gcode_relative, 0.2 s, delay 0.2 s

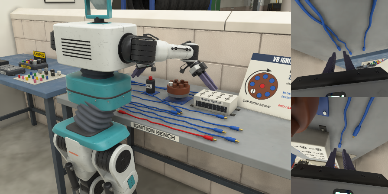R 617 -319 63, 2 -71 -71, 100 3 0, 25. L 603 225 63, 18 69 -71, -97 25 0, 30. Base. Camera -728 -795 521, 77 54 -34, 57 -82 -1

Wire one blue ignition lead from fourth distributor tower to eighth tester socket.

T1 G91 G1 X-0.4 Y-13.2 Z-19.0 A-0.3 B-0.4 C-0.5 S25.1
T2 G91 G1 X4.7 Y14.9 Z-19.3 A-0.4 B0.3 C0.0 S30.0
